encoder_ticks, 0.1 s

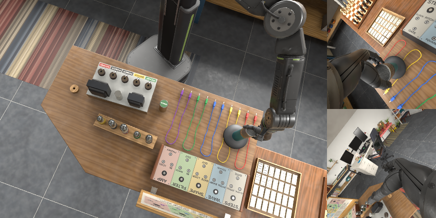R joints 41 47 -14 109 78 -66 88, 562 -188 1291, 15 96 -25, 91 -23 -35, 81, tips 13 -10 103, 18 89 104, 3 90 105, -11 90 102, -24 88 86. L joints 28 100 -82 59 123 -47 61, 196 735 976, 15 -44 -88, 29 -83 47, 51, tips 11 -4 105, 20 -67 106, 5 -68 106, -8 -34 50, -18 -33 45. Torso joints 856. Base. Camera 600 570 1821, -23 -16 -96, -75 66 7
2516,2587,1894,3291,2933,1302,3054,81,13,-10,103,18,89,104,3,90,105,-11,90,102,-24,88,86,2364,3181,1112,2724,3442,1509,2744,51,11,-4,105,20,-67,106,5,-68,106,-8,-34,50,-18,-33,45,856,0,0,2048

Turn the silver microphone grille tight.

2517,2587,1894,3290,2932,1302,3054,81,13,-10,103,18,89,104,3,90,105,-11,90,102,-24,88,86,2430,3161,1071,2677,3509,1527,2228,36,13,-17,104,20,-61,105,5,-60,104,-8,-34,48,-18,-34,44,856,0,0,2048
